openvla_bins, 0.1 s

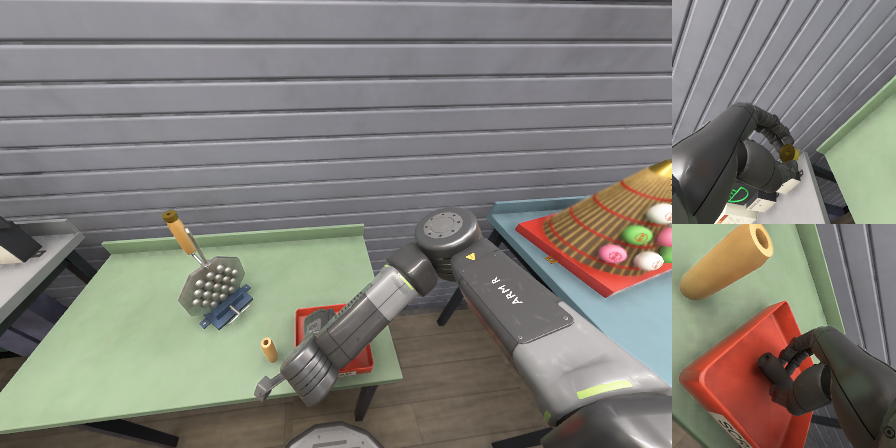R -17 284 574, 37 59 72, -35 -62 70, 20, tips 16 30 124, 23 66 125, 5 65 125, -10 43 56, -22 42 51. L -559 -17 308, -30 49 82, 1 86 -51, 17, tips 16 -31 123, 24 -64 125, 6 -62 125, -10 -43 56, -22 -42 50. Base. Camera 627, 1 -75 -66

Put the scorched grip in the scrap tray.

128 129 128 128 128 128 13 128 128 128 128 128 128 128 128 128 128 128 128 128 128 128 128 128 128 128 128 128 6 128 128 128 128 128 128 128 128 128 128 128 128 128 128 128 128 128 128
